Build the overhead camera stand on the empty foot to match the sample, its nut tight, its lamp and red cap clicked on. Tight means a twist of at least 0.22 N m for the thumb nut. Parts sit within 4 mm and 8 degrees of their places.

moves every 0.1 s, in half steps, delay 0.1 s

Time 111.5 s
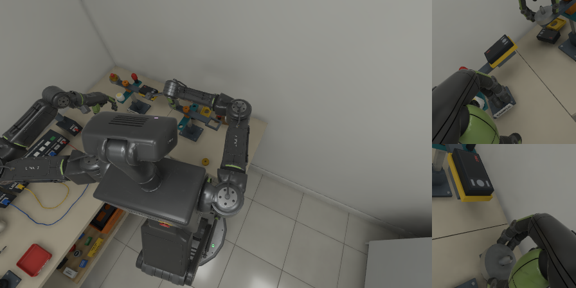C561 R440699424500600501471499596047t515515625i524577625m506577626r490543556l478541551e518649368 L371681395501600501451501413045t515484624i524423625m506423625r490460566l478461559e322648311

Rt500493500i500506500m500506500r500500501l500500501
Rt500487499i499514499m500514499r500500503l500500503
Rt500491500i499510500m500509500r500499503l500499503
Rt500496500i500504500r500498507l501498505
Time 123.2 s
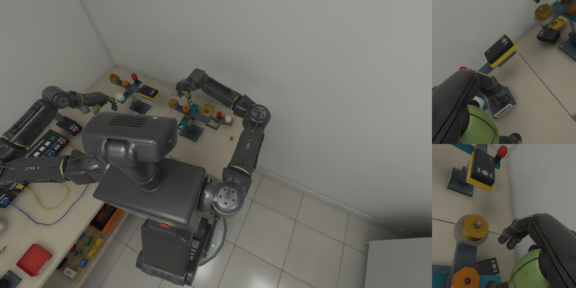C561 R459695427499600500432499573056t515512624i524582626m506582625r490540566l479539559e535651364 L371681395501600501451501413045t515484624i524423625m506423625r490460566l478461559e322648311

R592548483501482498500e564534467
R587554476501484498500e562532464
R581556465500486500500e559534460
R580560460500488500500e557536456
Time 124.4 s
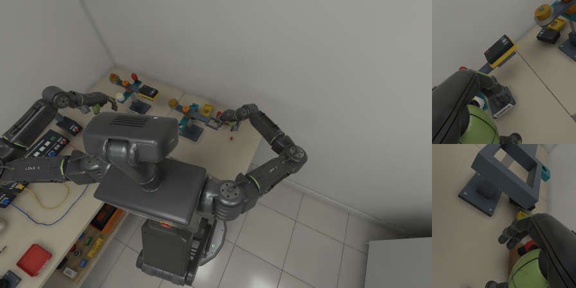C561 R511733406499600500412499548056t515512624i524582626m506582625r490540566l479539560e569673334 L371681395501600501451501413045t515484624i524423625m506423625r490460566l478461559e322648311

R541546480e508512482
R520530488498496499500
hold
R501500498500500500500
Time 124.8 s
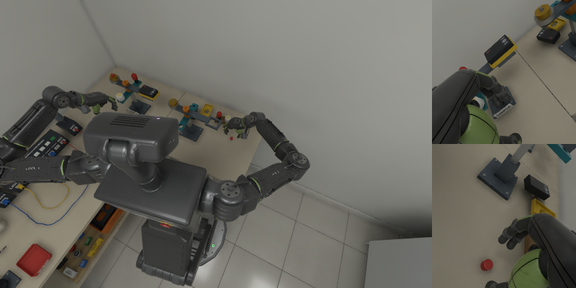C561 R519742402500600499410500543056t515512624i524582626m506582625r490540566l479539560e572677328 L371681395501600501451501413045t515484624i524423625m506423625r490460566l478461559e322648311

hold
hold
R498514499t500505500i500495500m500495500
R495530502
R496540500t500505500i500495500m500495500
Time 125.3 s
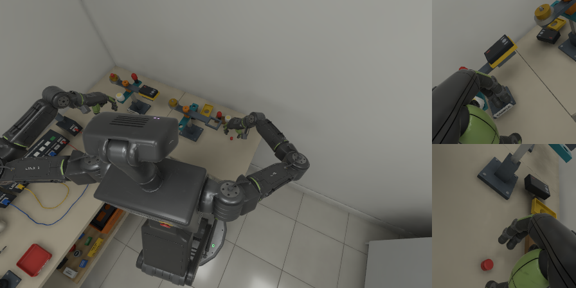C561 R519743403500600500410500544054t515513624i524581626m506581625r490540566l479539560e571677329 L371681395501600501451501413045t515484624i524423625m506423625r490460566l478461559e322648311

R498538499t500504500i500495500m500495500
R501528498t500504500i500495500m500495500
R499516497t500504500i500494500m500495500
Rt500504500i500494500m500495500
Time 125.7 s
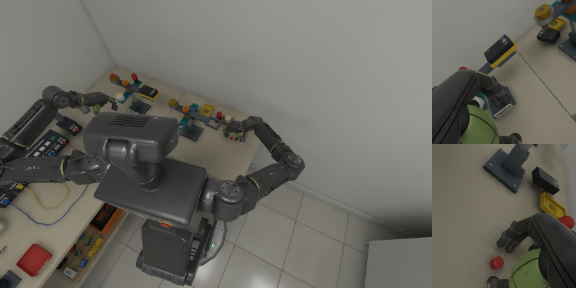C561 R518751403500600499410500544040t515518624i524574626m506574625r490540566l479539560e569682330 L371681396501600501451501413045t515484624i524423625m506423625r490460566l478461559e322648311

Rt500504500i500494500m500495500
Rt500504500i500494500m500495500
Rt500504500i500494500m500495500
Rt500504500i500494500m500495500
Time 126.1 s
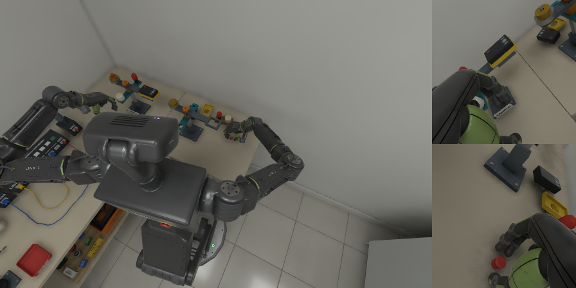C561 R518752403500600500410500544029t515523624i524566626m506567625r490540566l479539560e569682330 L371681395501600501451501413045t515484624i524423625m506423625r490460566l478461559e322648311

Rt500504500i500494500m500495500
Rt500504500i500494500m500495500
Rt500504500i500494500m500495500
Rt500505500i500494500m500495500
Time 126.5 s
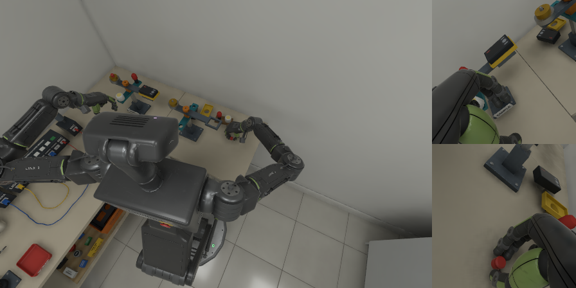C561 R518752403500600500410500544017t515528624i524559626m506561625r490540566l479539560e569682330 L371681395501600501451501413045t515484624i524423625m506423625r490460566l478461559e322648311

Rt500505500i500493500m500495500
Rt500502499i499498499m500499499
Rt500509497i498495497m500497497r500500499l500500499
Rt501517494i498492495m500494496r500500497l501500497
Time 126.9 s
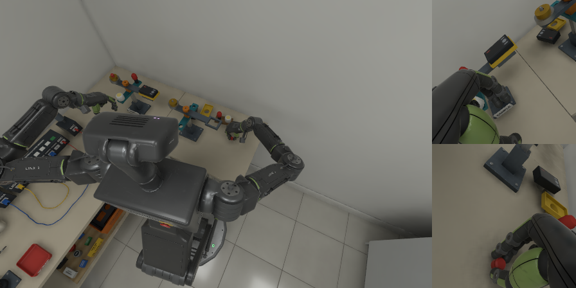C561 R518752403500600500410500544011t515529625i524554627m506557626r490540566l479539560e569682330 L371681395501600501451501413045t515484624i524423625m506423625r490460566l478461559e322648311

Rt502518495m500493497
Rt502514496i499494497m500494498r500500497l501501497
Ri498495498r500500497l501500497
R501494498500498500500t501512496m500493497r500500497l500500498
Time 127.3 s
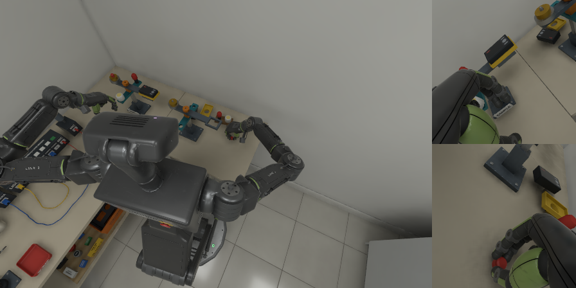C561 R518752403500600500410500544009t515532624i524553625m506558625r490540563l479539556e569682330 L371681395501600501451501413045t515484624i524423625m506423625r490460566l478461559e322648311

R495476502i498494498r500500497l500500498
R483452506
R462434515r500501497l500501498e496472523
R440426526e485468540
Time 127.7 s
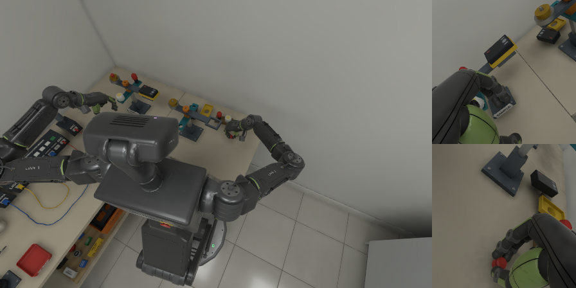C561 R516747404500600499410500543009t515532624i524554625m507558625r490540559l479539554e569680330 L371681395501600501451501413045t515484624i524423625m506423625r490460566l478461559e322648311

R428424531e474468550
R423424530t502512497r499501499l500501499e469468551
R422424532e463468553
R425426531500502500500e459468553
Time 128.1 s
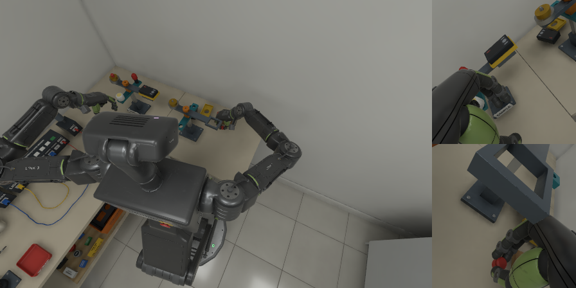C561 R501731410500600499410500543009t515532624i524554625m507558625r490541557l479541552e565673340 L371681396501600501451501413045t515484624i524423625m506423625r490460566l478461559e322648311

R428426531r500501499l500501499e455468551
R425426531502502501500e452466549
R423428530e445466549
R423428528502502501500e442462546
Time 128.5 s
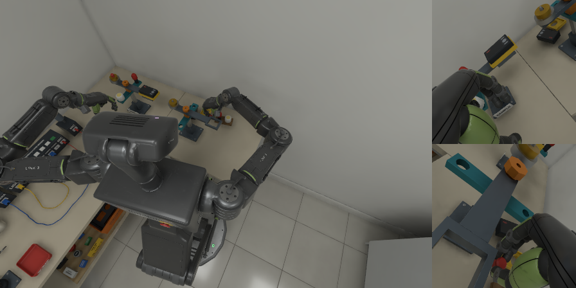C561 R485716418500600499410500544009t516532624i524554625m507558625r490542556l478542551e555666352 L371681395501600501451501413045t515484624i524423625m506423625r490460566l478461559e322648311

R420428519502506501500e443458541
R416432510500512500500e440458537
R414434502500516500500e440454533
R411432498502520501500
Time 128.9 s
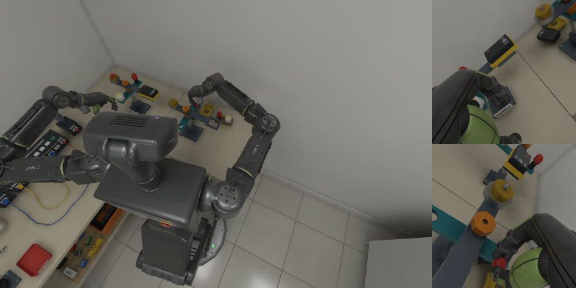C561 R467701423500600500412501548009t516532624i524554625m507558625r490542556l478542551e543657361 L371681396501600501451501413045t515484624i524423625m506423625r490460566l478461559e322648311

R412434494502522501500
R414438493500522500500
R423458494500520500500
R436480496502516501500
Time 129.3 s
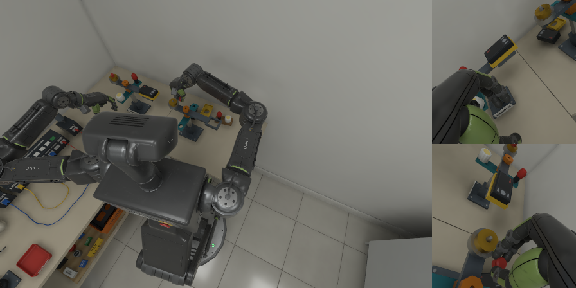C561 R448687423501600500421501561009t516532624i524554625m507558625r490542556l478542551e529647366 L371681395501600501451501413045t515484624i524423625m506423625r490460566l478461559e322648311

R463500496502510501500
R490512497
R504512497e497498501
R504506497500500500500e495498502
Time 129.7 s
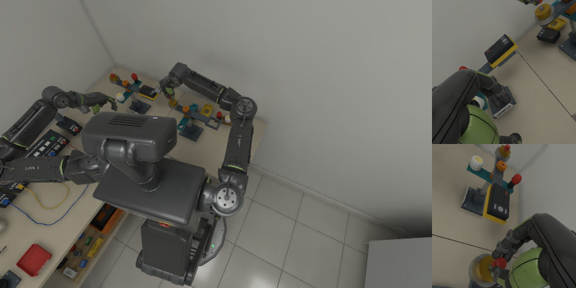C561 R439687423501600500426500567009t516532624i524554625m507558625r490542556l478542551e522645367 L371681395501600501451501413045t515484624i524423625m506423625r490460566l478461559e322648311

R502500497e495500502
hold
hold
hold
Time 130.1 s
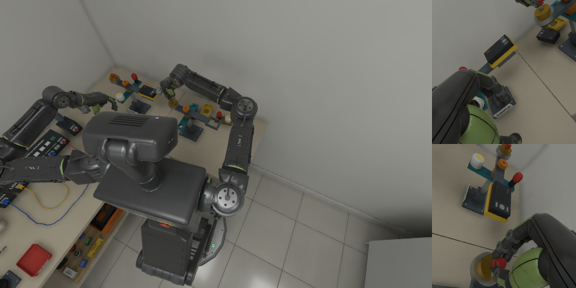C561 R439688423501600500426500567009t516532624i524554625m507558625r490542556l478542551e522644367 L371681395501600501451501413045t515484624i524423625m506423625r490460566l478461559e322648311

hold
hold
R504498497
hold
hold
R502498497
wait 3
R502500501503500499500t501513496i499495498m499492496r500501500
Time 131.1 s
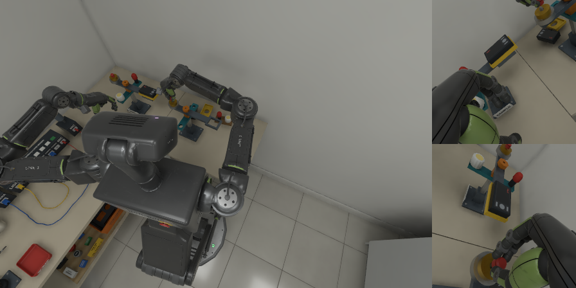C561 R439688423501600500426500567009t516532624i524554625m507558625r490542556l478542551e522645367 L371681395501600501451501413045t515484624i524423625m506423625r490460566l478461559e322648311

R501502503
R500502500
R501504498
R502506497
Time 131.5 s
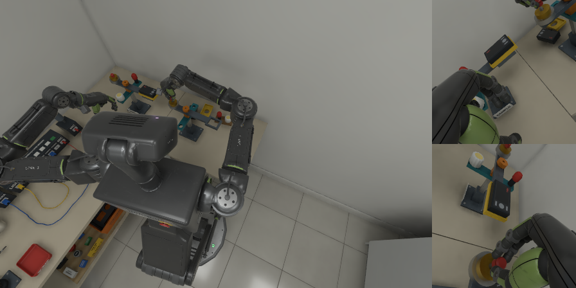C561 R439689424501600501426500567009t516532624i525554625m506557625r490543556l478542551e522645367 L371681395501600501451501413045t515484624i524423625m506423625r490460566l478461559e322648311

R502506497
R502506497t500514496i498494498
R502508497
R502508497i498493498
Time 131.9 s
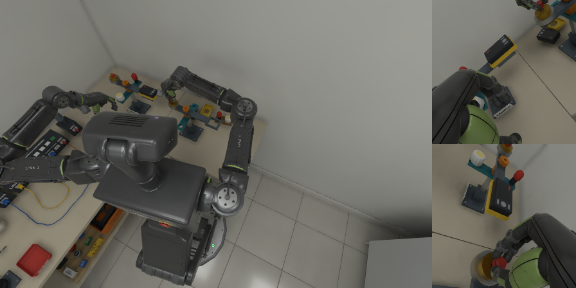C561 R439691424501600501426500567009t516532624i524554626m506558625r490543556l478542551e522646368 L371681395501600501451501413045t515484624i524423625m506423625r490460566l478461559e322648311

R501506498t500515495i498493497
R502506497i498492497m500492496
R502504497
Rt500516495m500491496
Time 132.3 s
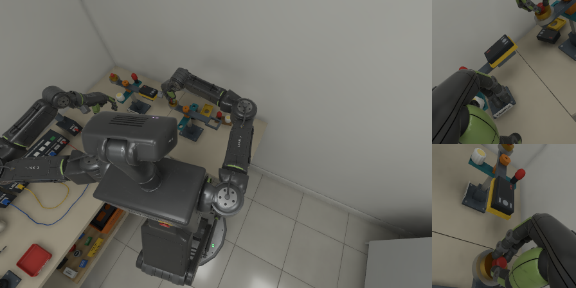C561 R439692424501600501426500567009t516532624i524554625m506558625r490543556l478542551e522647368 L371681395501600501451501413045t515484624i524423625m506423625r490460566l478461559e322648311

R502498497t501517494i497492497m499490496
hold
hold
Ri498490496
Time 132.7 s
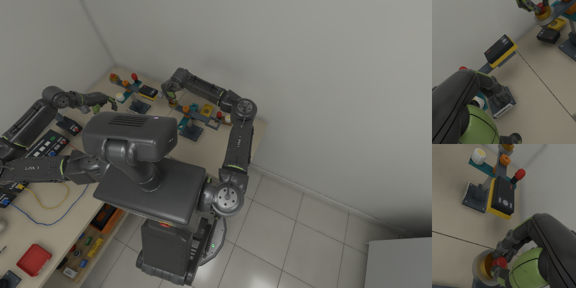C561 R439692424501600501426500567008t516533624i524555626m505558625r490543556l478542551e522647368 L371681395501600501451501413045t515484624i524423625m506423625r490460566l478461559e322648311

hold
hold
Rt500513496i498493497m500493497
Rt500504499i499498499m500497499
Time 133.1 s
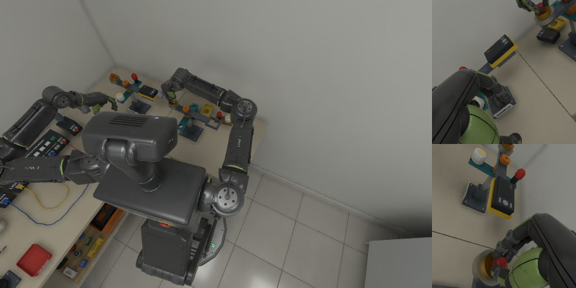C561 R439692424501600501426500567008t516533624i524554625m505558625r490543556l478542551e522647368 L371681395501600501451501413045t515484624i524423625m506423625r490460566l478461559e322648311

Rt500499500i500501500m500501500
Rt500497500i500503500m500503500
Rt500495500i500505500m500505500
Rt499494500i500512499m500507500r500499502l500498503
Rt499497500m501505500r500498506l500499503
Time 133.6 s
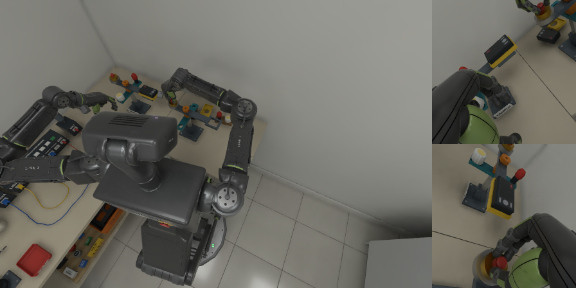C561 R439692424501600501426500567015t516529624i524558626m505561625r490543556l478542551e522647368 L371681395501600501451501413045t515484624i524423625m506423625r490460566l478461559e322648311

Rt499501500i500505500r500499504l501498506
R501494498l501500504
R501486498r500500502l500500503
R502478497l500500502
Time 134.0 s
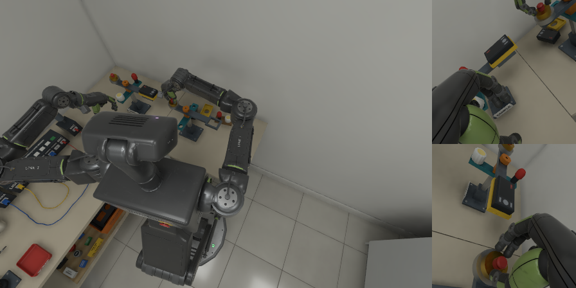C561 R439692424501600501426500567024t515528624i524567625m506566625r490541561l478540556e522647368 L371681395501600501451501413045t515484624i524423625m506423625r490460566l478461559e322648311

R505476496r500500502
R506478497r500500502
R505486498r500500502l501500501
R504494497r500500502
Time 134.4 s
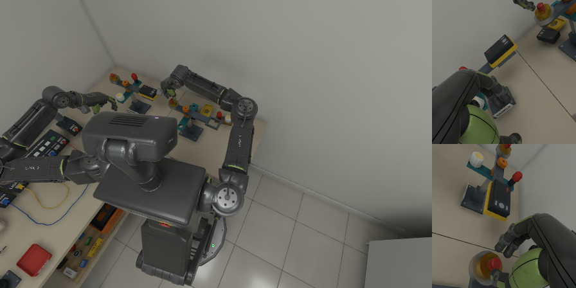C561 R440688424501600501426500567023t515528624i524566625m506566625r490541563l478540558e523645367 L371681395501600501451501413045t515484624i524423625m506423625r490460566l478461559e322648311

Rl500499501
Rr500499501l500499501
Rt500504500i500495500m500495500r500499501
hold
Ri500495500m500495500
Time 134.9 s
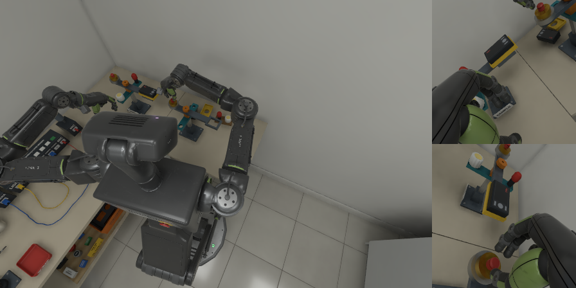C561 R440688424501600501426500567021t515529624i524565625m506565625r490540566l479539560e523645367 L371681395501600501451501413045t515484624i524423625m506423625r490460566l478461559e322648311

Rt500503500i500495500m500495500
Rt500503500i500495500m500495500
Rt500503500
Rt500503500
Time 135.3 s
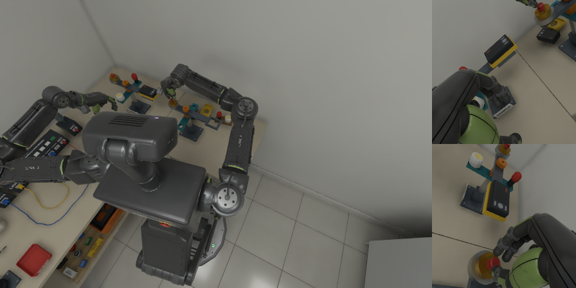C561 R440688424501600501426500567010t515533624i524558626m506558625r490540566l479539560e523645367 L371681395501600501451501413045t515484624i524423625m506423625r490460566l478461559e322648311

Rt500503500
Rt500503499i499497499m500498499l500500499
Rt500502500i500499500m500499500
Rt500505499i499497499m500497499r500500499
